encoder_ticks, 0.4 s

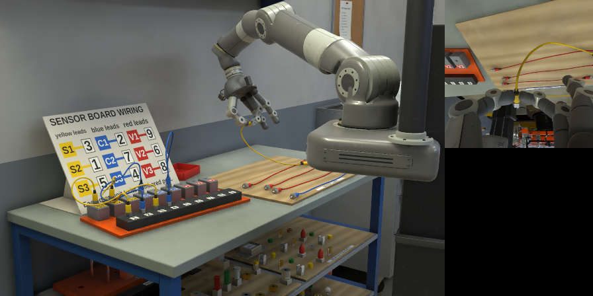R joints 34 64 -19 46 -33 120 29, 511 -436 195, -41 19 -89, -44 -90 1, 6, tips 0 -19 157, 30 94 176, 0 10 160, -30 94 176. Torso joints 865. Base. Camera -159 1385 506, 38 -90 -20, -92 -39 1
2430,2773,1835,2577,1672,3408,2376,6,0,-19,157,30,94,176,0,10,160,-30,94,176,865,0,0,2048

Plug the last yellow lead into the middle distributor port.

2309,2645,1839,2701,1486,3349,2069,0,0,-10,153,30,95,176,0,-6,151,-30,95,176,866,0,0,2048
